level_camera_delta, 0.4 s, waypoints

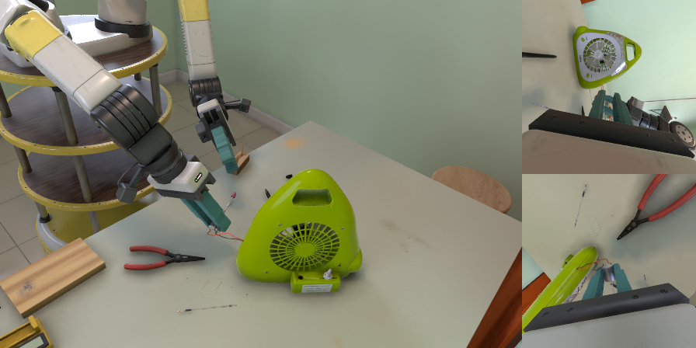R -50 522 531, 52 85 5, -73 41 55, 23. L -35 464 646, 29 13 -95, -32 -92 -23, 18. Camera 603, 4 60 80, 100 -6 0

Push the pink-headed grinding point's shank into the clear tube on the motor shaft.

R515527496480500517477 L490467532500500500500
